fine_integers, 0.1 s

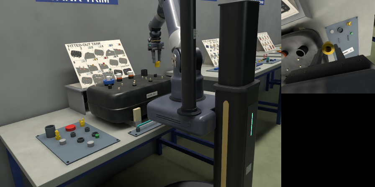R 514 -283 265, 0 -1 -100, -1 -100 1, 41. Base. Camera -521 791 447, 73 -64 -26, -67 -74 -7
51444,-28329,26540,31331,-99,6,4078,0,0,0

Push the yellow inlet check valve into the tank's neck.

51347,-23390,29024,31381,-92,-22,3079,0,5,2
